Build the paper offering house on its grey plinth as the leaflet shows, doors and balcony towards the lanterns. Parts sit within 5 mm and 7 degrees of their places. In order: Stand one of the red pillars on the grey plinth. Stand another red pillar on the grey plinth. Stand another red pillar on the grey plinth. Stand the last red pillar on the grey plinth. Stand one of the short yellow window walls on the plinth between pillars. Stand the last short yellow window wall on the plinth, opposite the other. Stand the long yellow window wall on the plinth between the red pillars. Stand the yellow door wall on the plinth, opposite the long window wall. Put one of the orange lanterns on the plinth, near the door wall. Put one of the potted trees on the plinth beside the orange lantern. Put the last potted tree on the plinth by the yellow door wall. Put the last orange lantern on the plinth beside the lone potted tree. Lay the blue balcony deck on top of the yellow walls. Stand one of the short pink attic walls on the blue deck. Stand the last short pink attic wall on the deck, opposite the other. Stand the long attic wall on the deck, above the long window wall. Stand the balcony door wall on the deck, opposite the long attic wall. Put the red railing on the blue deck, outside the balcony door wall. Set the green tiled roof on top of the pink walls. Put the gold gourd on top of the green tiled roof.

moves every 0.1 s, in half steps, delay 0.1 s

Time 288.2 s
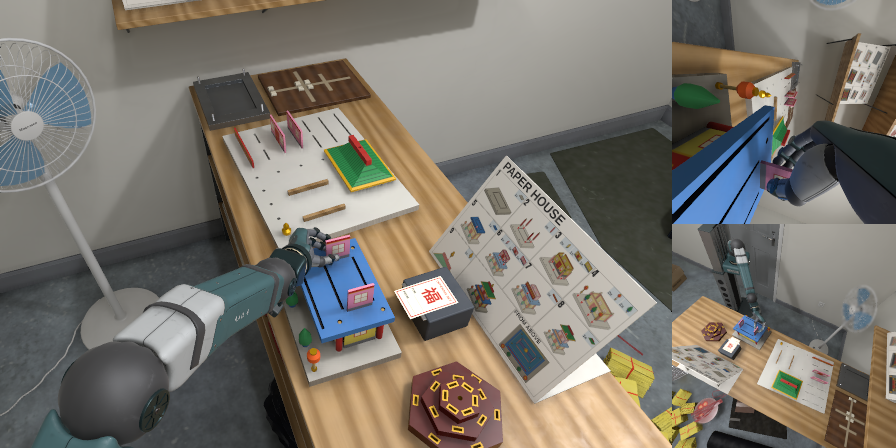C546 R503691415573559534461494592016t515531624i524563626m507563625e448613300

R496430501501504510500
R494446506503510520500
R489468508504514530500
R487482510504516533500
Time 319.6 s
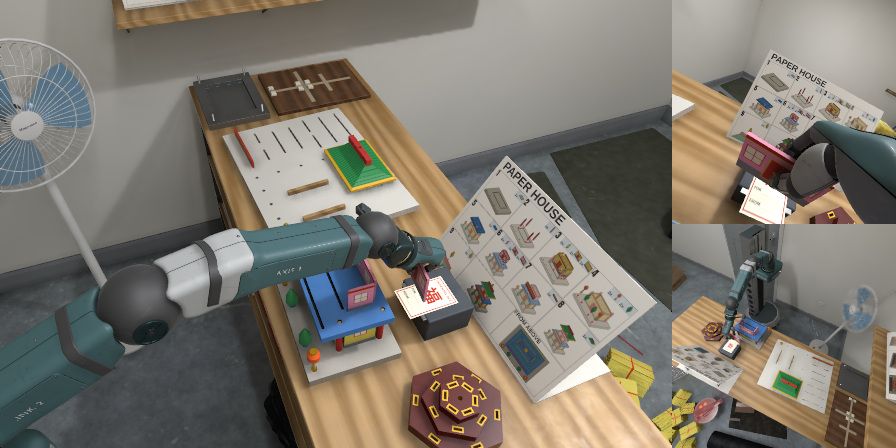C546 R546690400497597525598498520002t515538625i524555626m506555626e443627336

hold
hold
hold
hold
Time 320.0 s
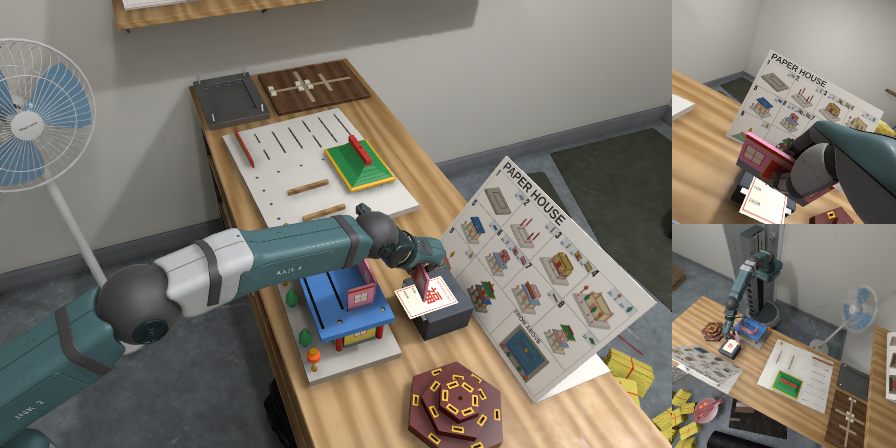C546 R546690400498597524598498520002t515538625i524555626m506555626e443627336

R500496500
R497478500
R490458499
R466438497500498500500
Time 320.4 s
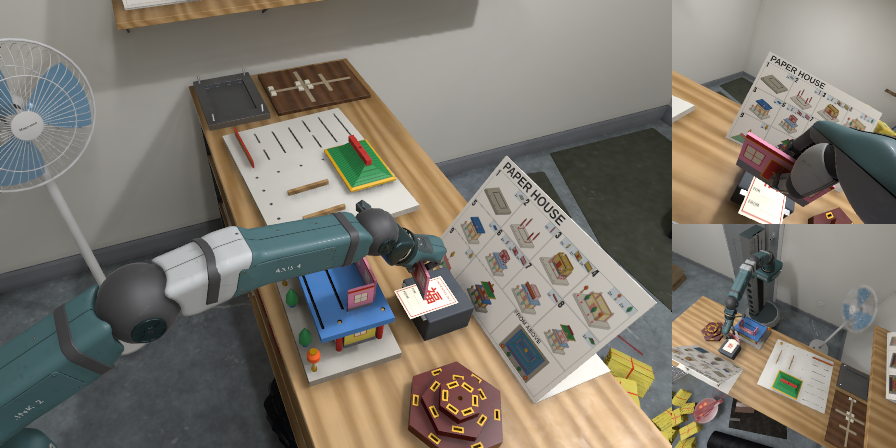C546 R545686400497597525598498520002t515538625i524555626m506555626e442624336

R439428496
R412436494500496503500
R398452494499494504500
R394462493499494504500
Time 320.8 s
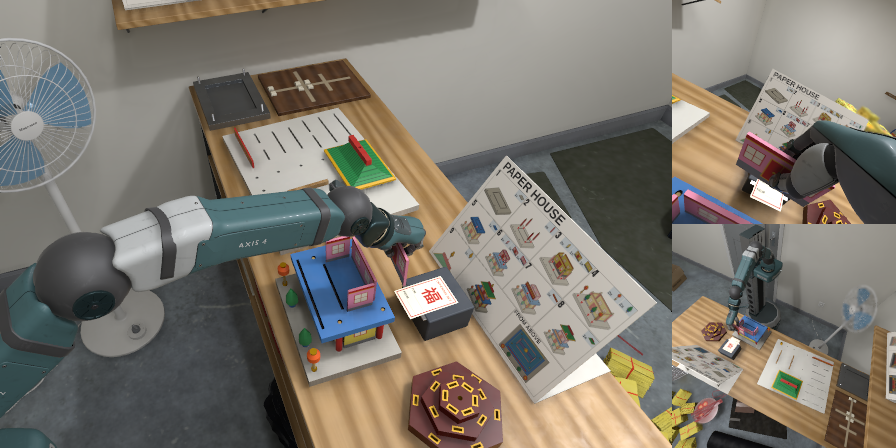C546 R528673399496597525597498523002t515538625i524555626m506555626e429603331

R394468493499494504500
R398496494499494504500
R412530497499494504500
R445570501
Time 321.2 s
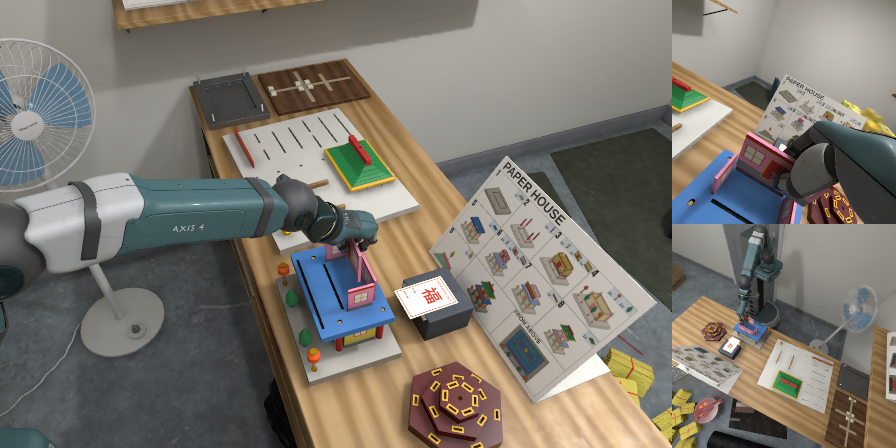C546 R507672397493597525596500527002t515538625i524555626m506555626e416590327

R479592501
R494584503
R499562501499500501500
R497532500
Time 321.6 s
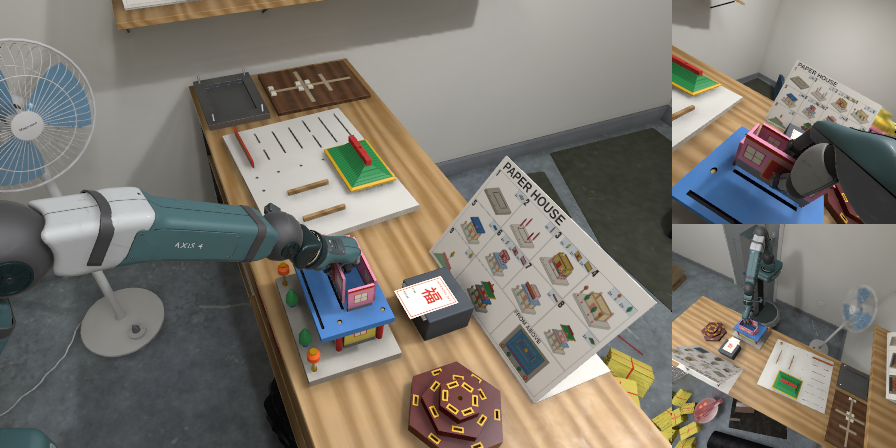C546 R504689397492597524596501528002t515538625i524555626m506555626e419594330

hold
R500500500500500500500
hold
R500500500
hold
hold
R501500499
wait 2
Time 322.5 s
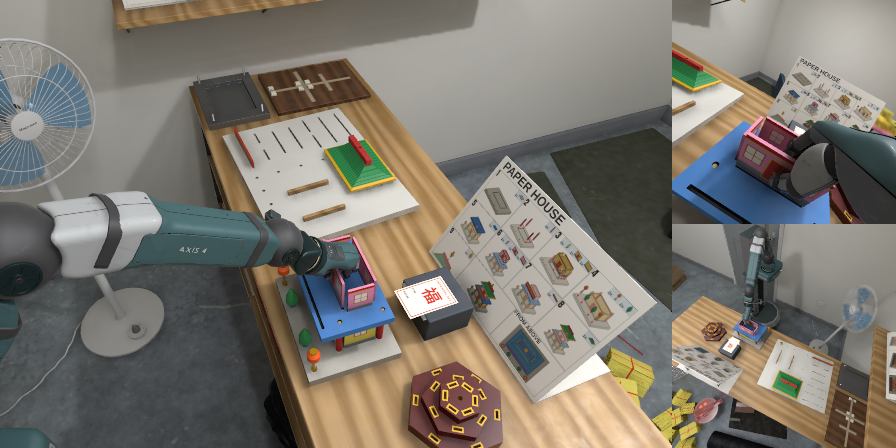C546 R505690397492597524596501528002t515538625i524555626m506555626e420595330

hold
R499500499501500499500
R499502499
R500508500
R501512501
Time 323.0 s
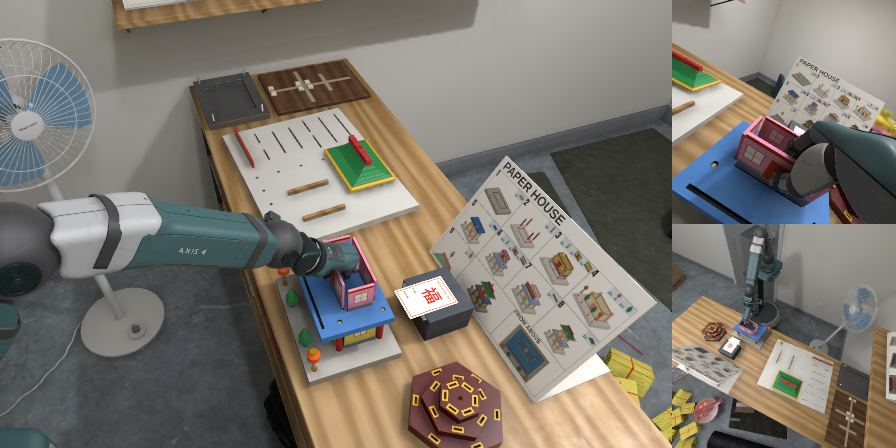C546 R504691397493597524596501527002t515538625i524555626m506555626e420595330

R500510500
hold
hold
hold
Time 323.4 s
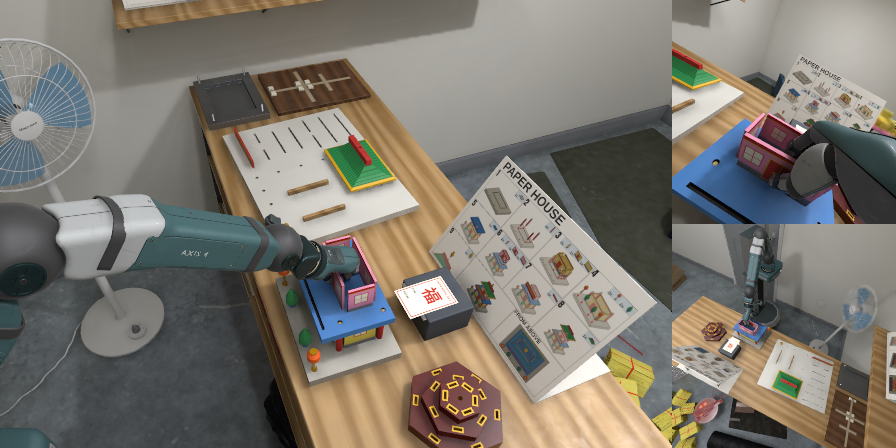C546 R504692397493597524596501527002t515538625i524555626m506555625e420595330

R500506500
R500512500
R500510500
hold
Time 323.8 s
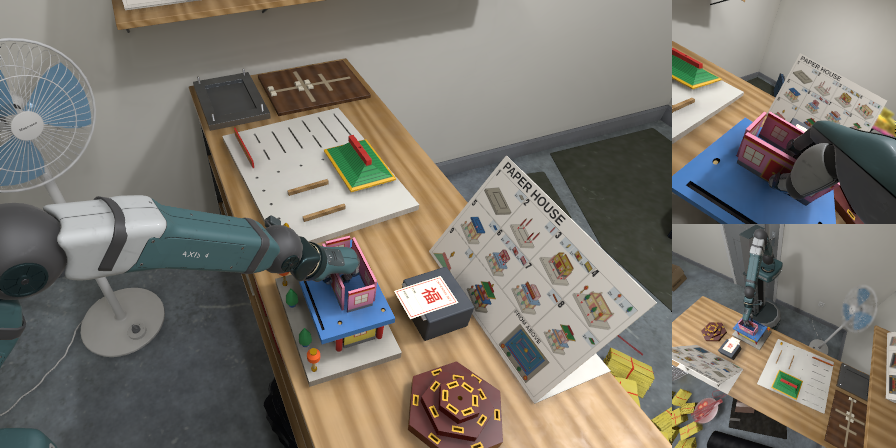C546 R504694397492597524596501527002t515538625i524555626m506555625e421596331

hold
R500500500
Rt500502499i500499499m500500499
Rt500501500i500499500m500499500
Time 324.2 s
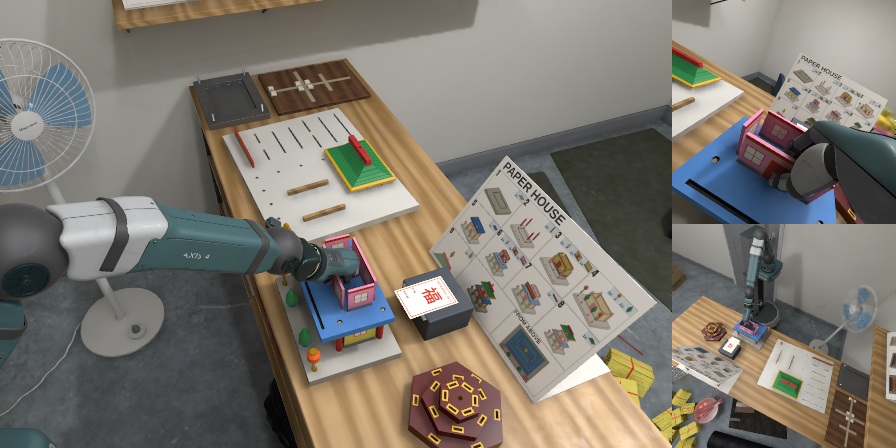C546 R505694397492597524596501527002t515538625i524555626m506555625e421596331

Rt500499500i500501500m500501500
Rt500497500i500503500m500503500
Rt500495500i500506500m500505500
Rt500494500i500508500m500506500
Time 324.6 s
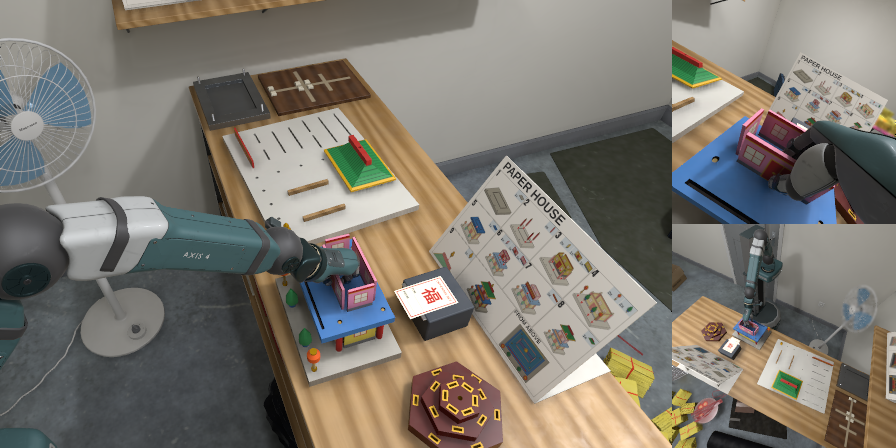C546 R505694397493597524596501527008t515535625i524557626m507558625e421596331

Rt500496500i500505500
hold
hold
hold
R500496500
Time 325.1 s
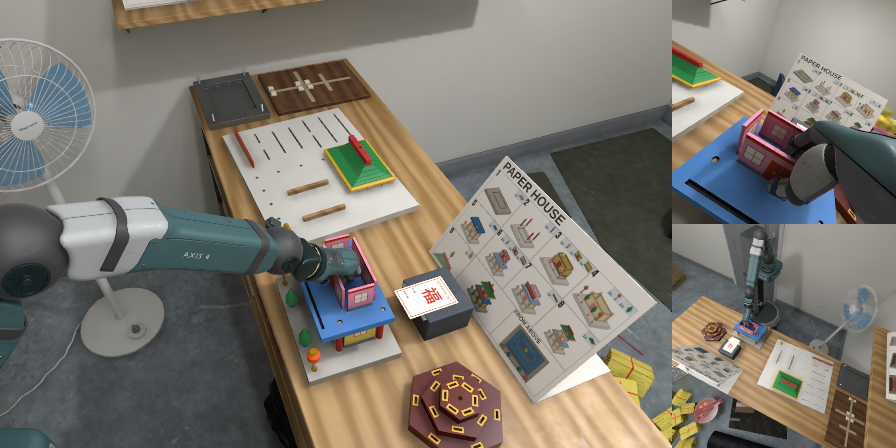C546 R505694397493597524596501527016t515531625i524562626m507563625e421596331

R500480500
R499458501
R499432501
R496420507501500499500t500501500i500499500m500499500
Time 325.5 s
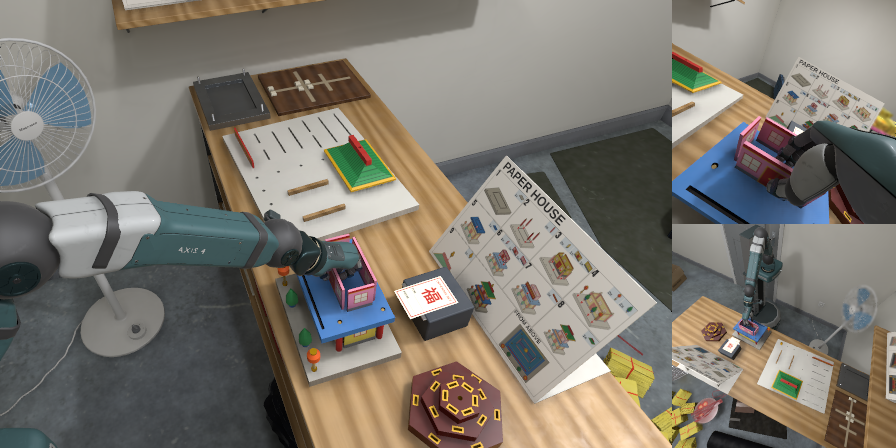C546 R504686397493597525596500527016t515531625i524562626m507563625e418593329

R486430534513502493500
R476450561524502487500
R476472561524502487500
R483486545518500493500
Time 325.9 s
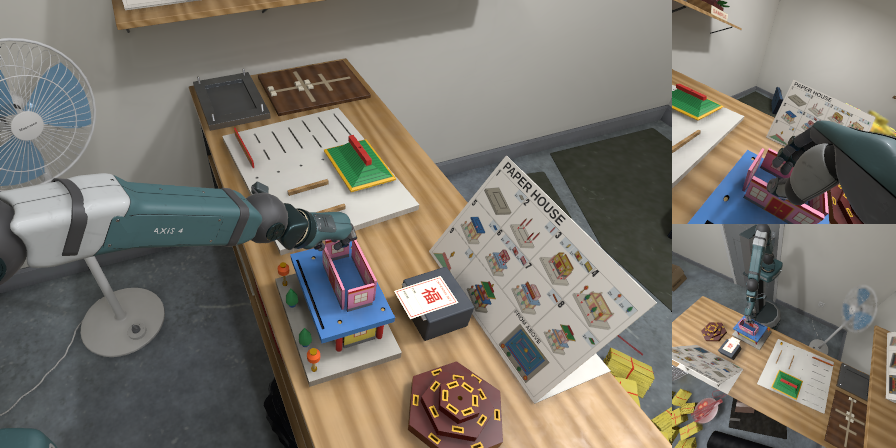C546 R501674407500593537596490526015t515532625i524561626m507562625e413589329

R490494524510500496500
R494498508504500499500
hold
R500500500
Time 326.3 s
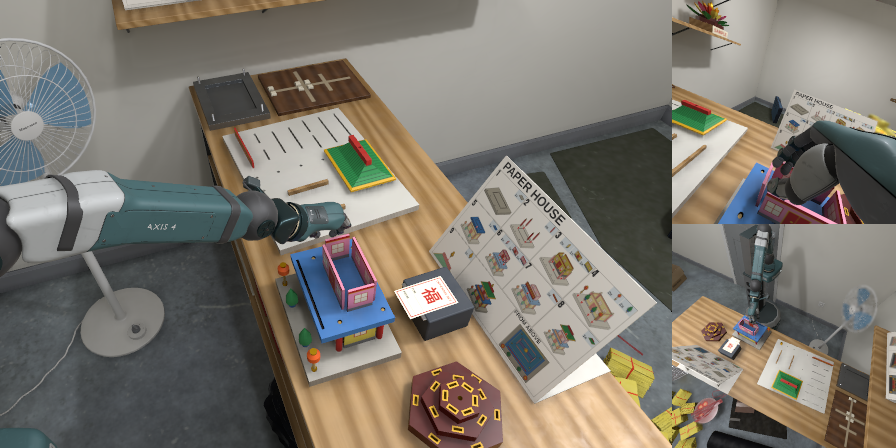C546 R500673410501591541596487525015t515532625i524561626m507562625e412589329

hold
B504500501
B511500502
B520500502
B529500503
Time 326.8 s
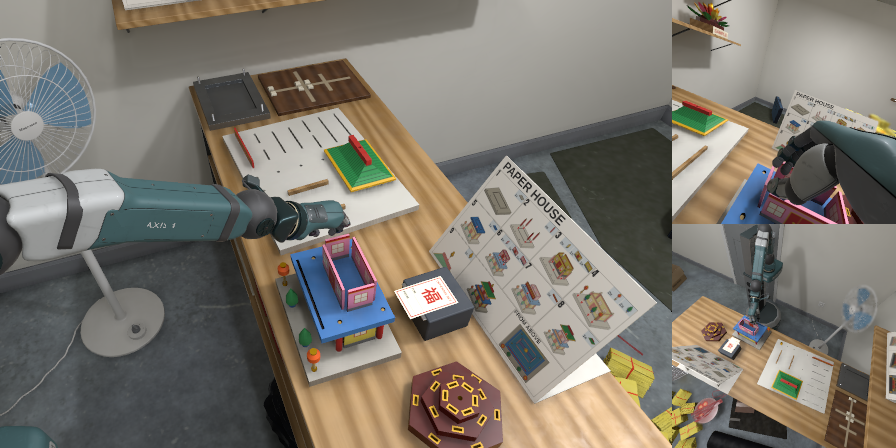C546 R499673414501591541596487525015t515532625i524561626m507562625e410589334

B537500505
B544500506
B550500507
B555501507
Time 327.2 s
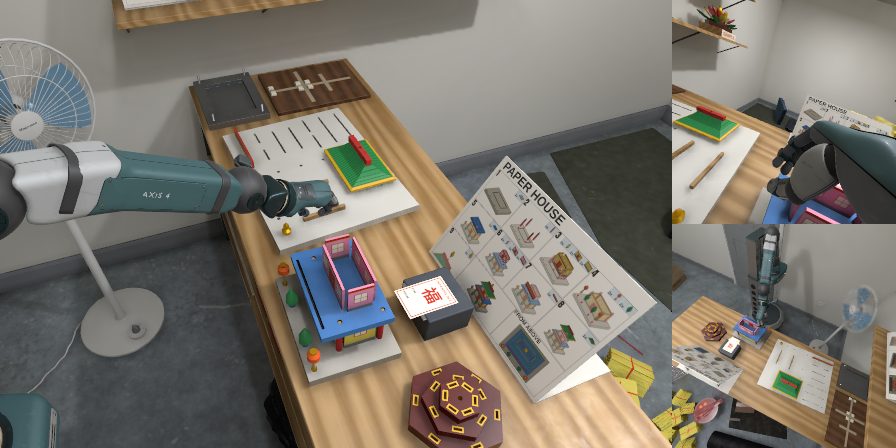C546 R492673431501591541596487526015t515532625i524561626m507562625e404589351

B560501508
B565501507
B569500507
B571500507
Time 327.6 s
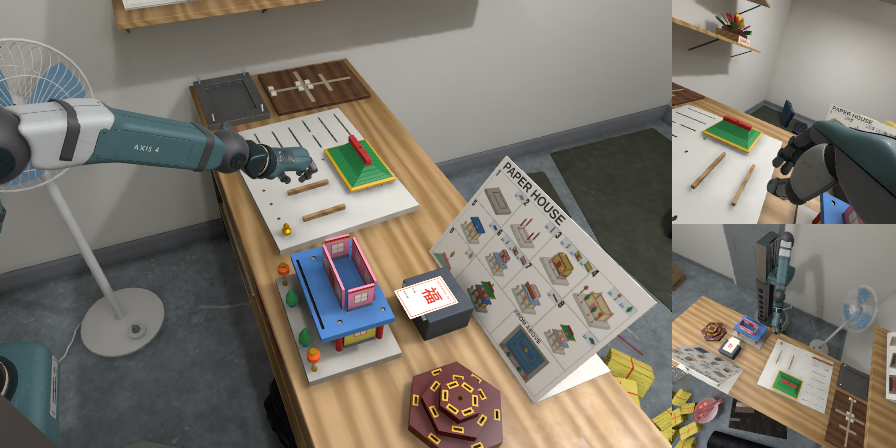C546 R480673459500591541595487529015t515532625i524561626m507562625e394589378

B571501509
B571501510
B570501507
B569500506
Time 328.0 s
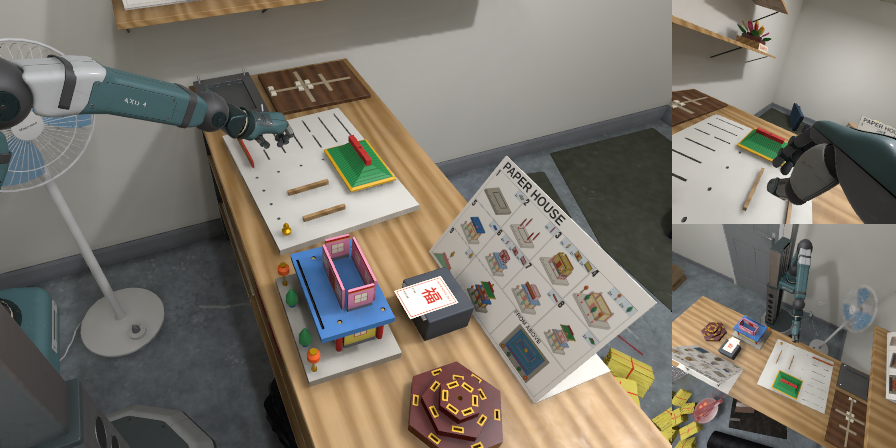C546 R466673491499591541594487531015t515532625i524561626m507562625e383589407

B566500507
B562500508
B557501508
B552500507
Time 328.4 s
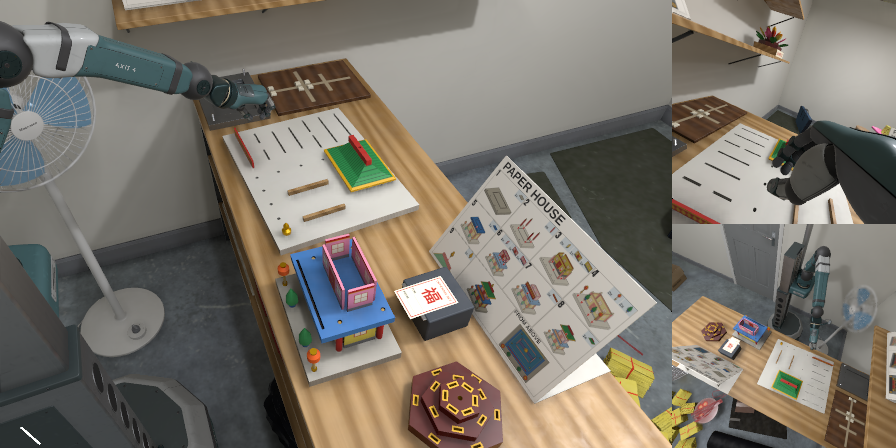C546 R454673519498591541593487533015t515532625i524561626m507562625e372589433

B545500504
B538500504
B530500504
B522500503
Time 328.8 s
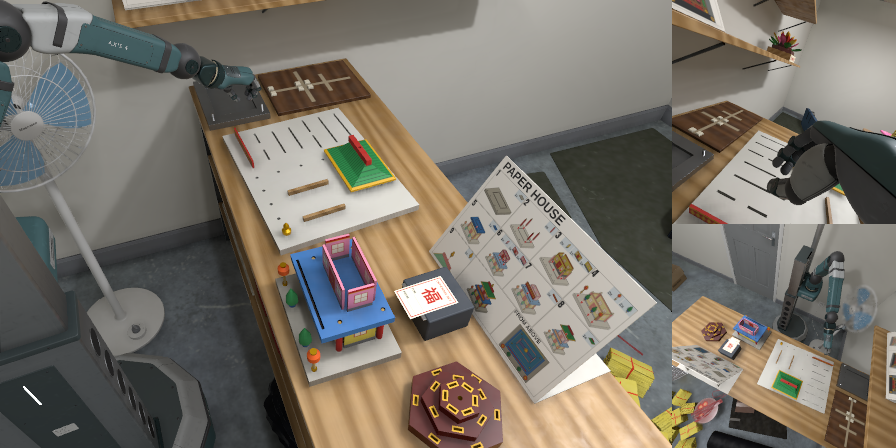C546 R444673538497591541593487535015t515532625i524561626m507562625e365589449

B514500502
hold
hold
hold
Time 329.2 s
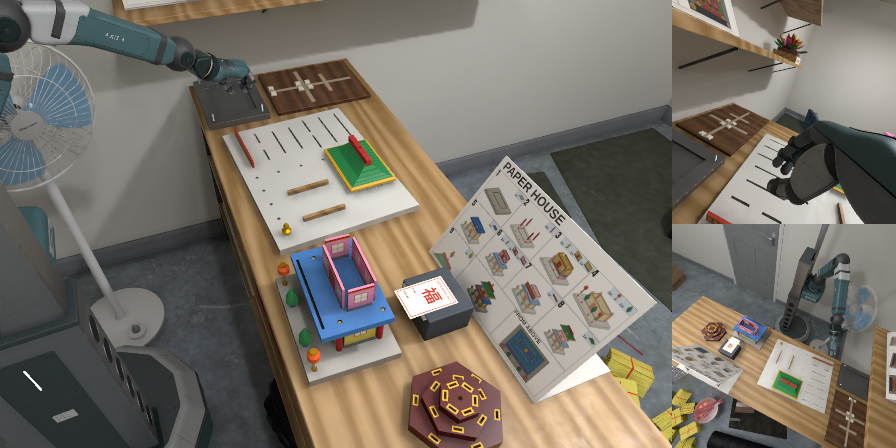C546 R442673543497591541593487535015t515532625i524561626m507562625e363589453

hold
hold
R500518500
R499540501
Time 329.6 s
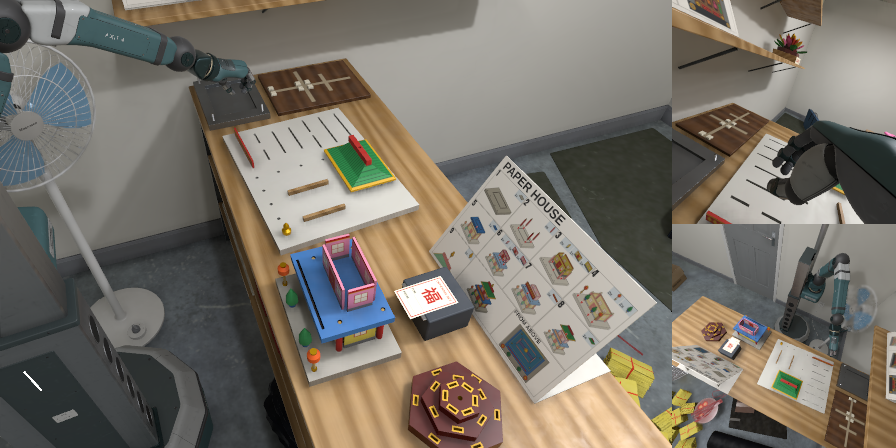C546 R442673543497591541593487535015t515532625i524561626m507562625e363589453

R496566504
R494586506
R494598506
R494602506
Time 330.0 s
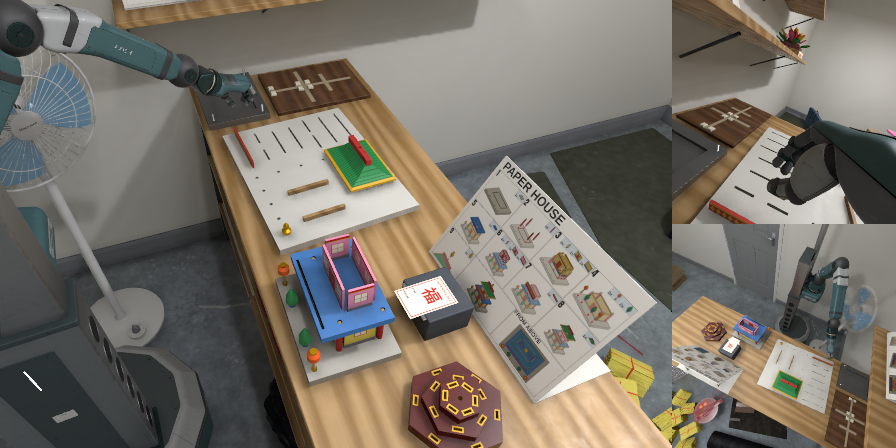C546 R441689543497591541593488535015t515532625i524561626m507562625e368595458

R493602504500500500500
R493594504
R496574504501500499500
R499550501
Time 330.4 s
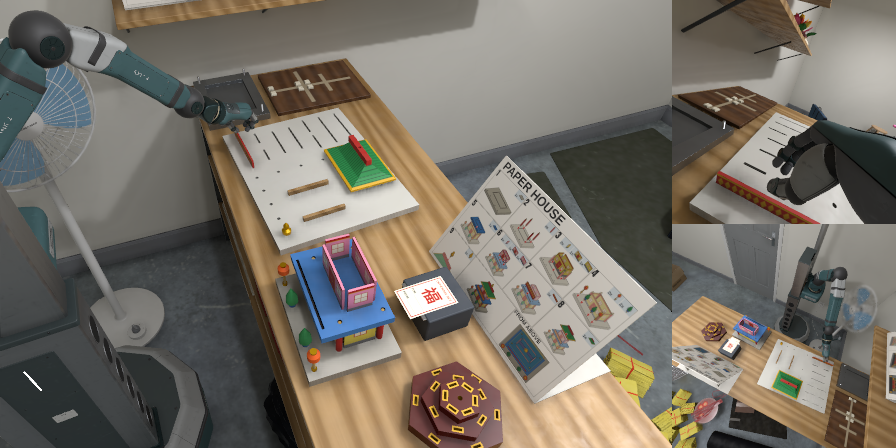C546 R440710545496591541593488536015t515532625i524561626m507562625e374605465

R499526499
hold
hold
hold
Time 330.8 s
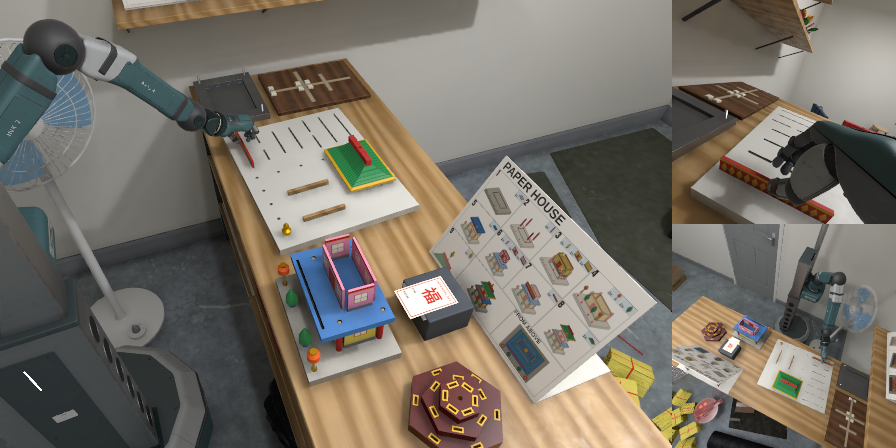C546 R440714545496591542592487536015t515532625i524561626m507562625e375607466

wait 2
R499498501
hold
R499498501500500500500
hold
R500500500
R500504500
R499516499
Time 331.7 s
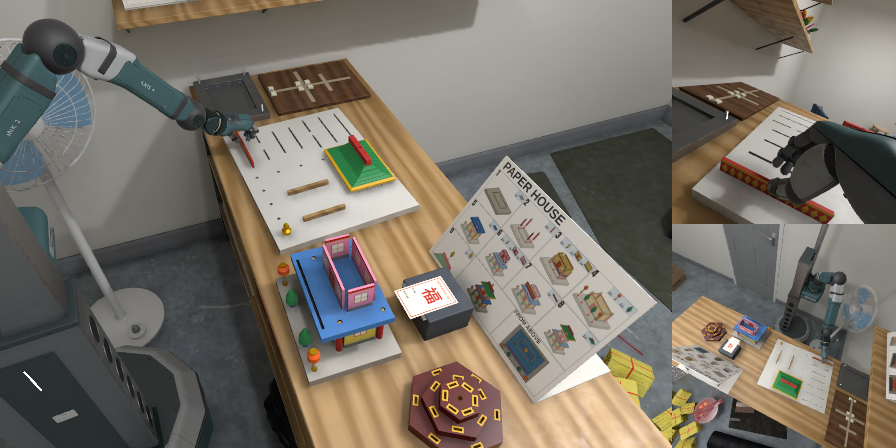C546 R440714545496591542592487536015t515532625i524561626m506562625e375607466

R497530497
R497534497
R499532499
R500518500
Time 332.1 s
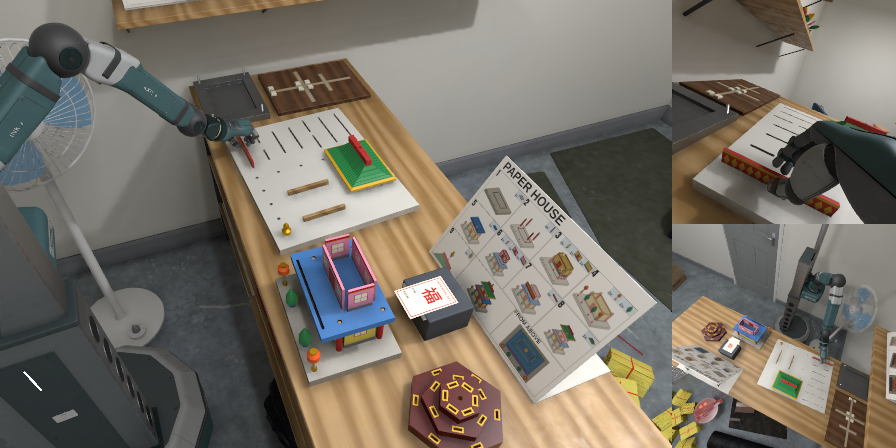C546 R439720544496591542592487536015t515532625i524561626m506562625e377610468

hold
hold
Rt500506500i500494500m500495500
hold
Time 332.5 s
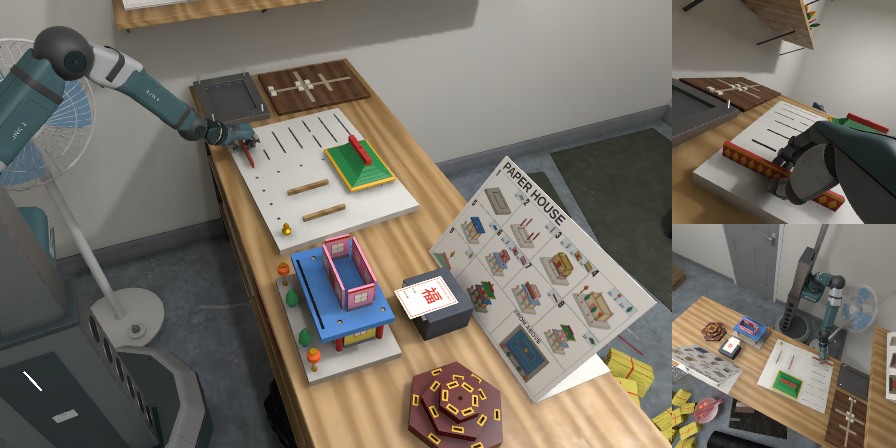C546 R439722544496591542592487536013t515533625i524560626m507561626e377611469

Rt500506500i500493500m500495500
Rt500506500i500493500m500494500
Rt500505500i500498499m500494500
Rt501502499i499496498m500499499
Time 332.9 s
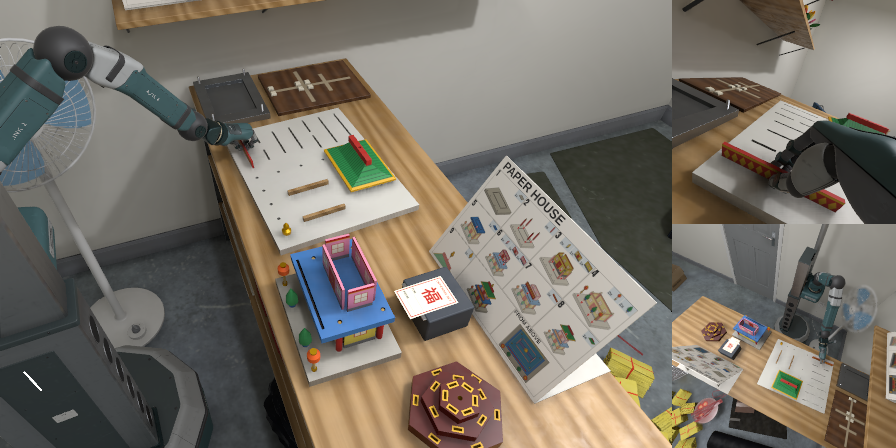C546 R439721544496591542592487536002t515538625i525555627m507555627e377611468

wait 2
Rt500502499
hold
R500498500
R501494501
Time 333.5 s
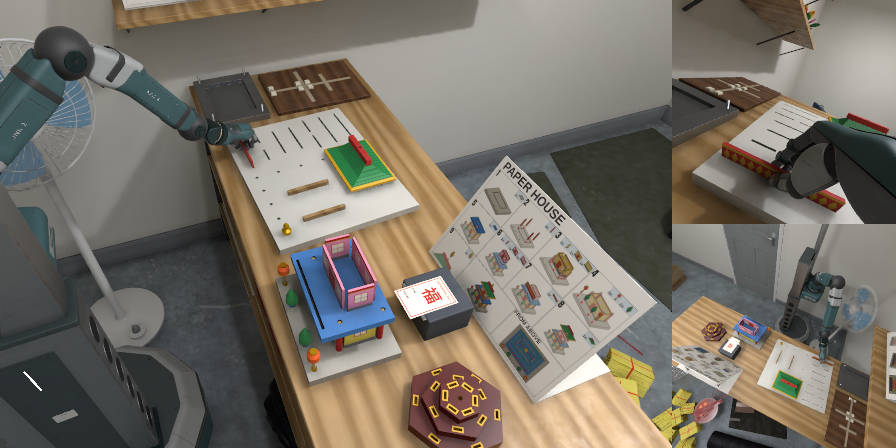C546 R439722544496591542592487536002t515538624i524555626m507556625e377611468

R501482501
R500470500
R497456497
R496442496499500501500
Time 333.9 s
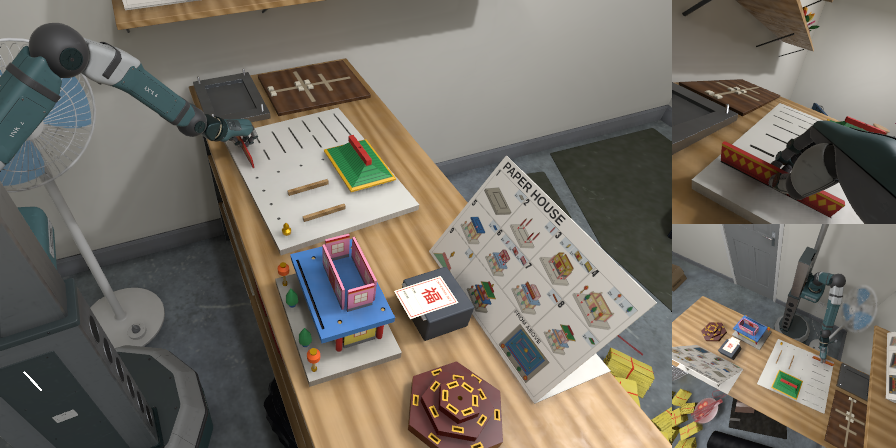C546 R439716544497591542592487536002t515538625i524554626m507556625e375607467

R490428490499502504500i500499500
R484414484
R480408480499502504500
R479410479497502506500
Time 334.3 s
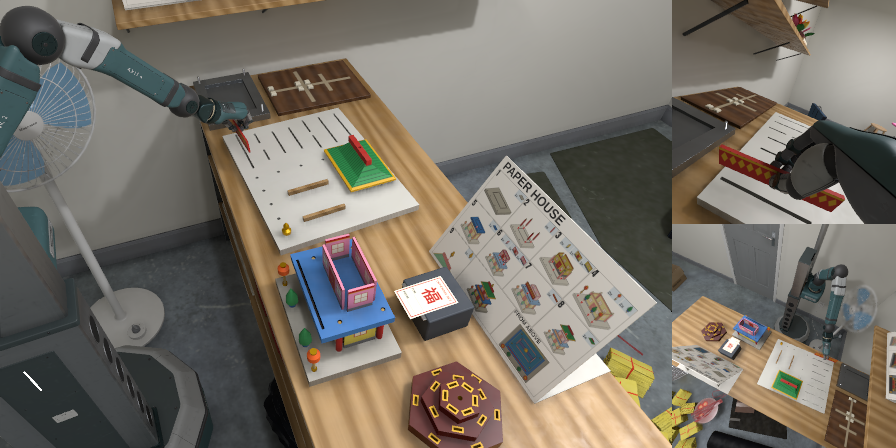C546 R436698541495591542593489535003t515538625i524554626m507556625e368596459

R477414477499502507500
R477420477499504507500
R482438482
R486458489
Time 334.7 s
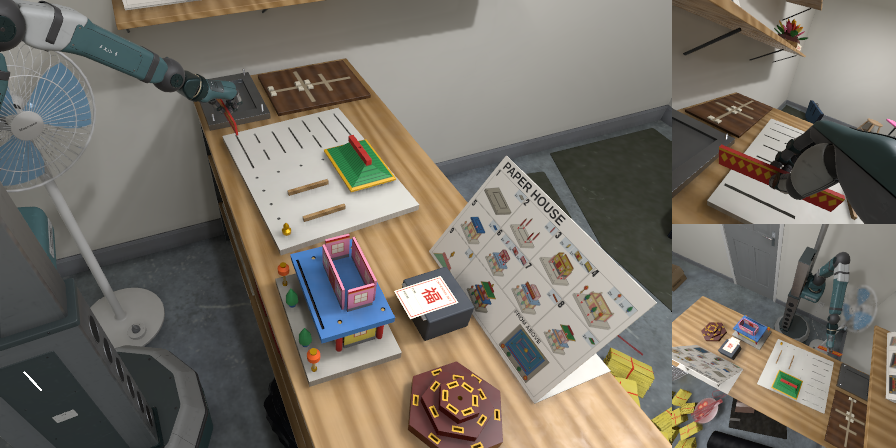C546 R432682536492591541594493533003t515538625i524554626m507556625e360587451

R493480496499500501500
hold
hold
hold
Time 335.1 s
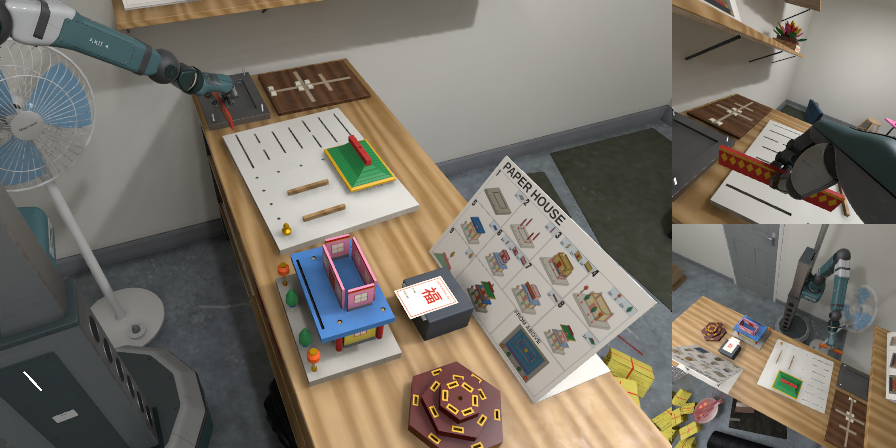C546 R431679536492591541594494533003t515538625i524554626m507556625e359585449

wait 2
B496500500
B489500499
B481500498
B473500496
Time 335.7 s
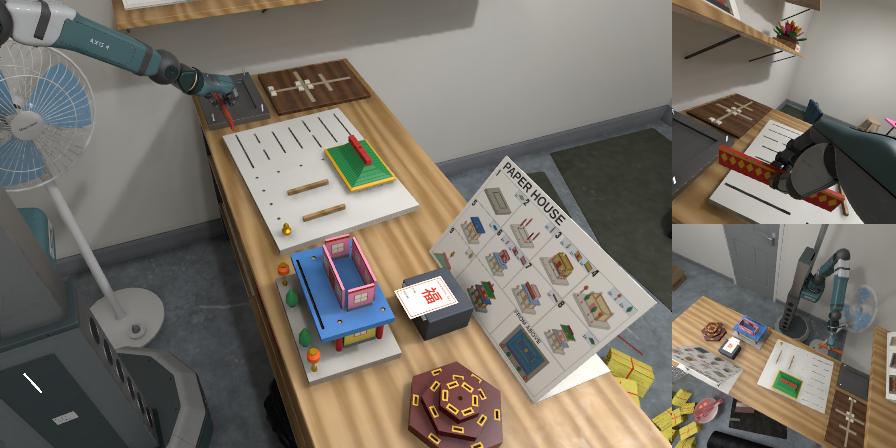C546 R432679533492591540594494533003t515538625i524554626m507556625e360585445

B465500495
B458500494
B452500494
B446500493
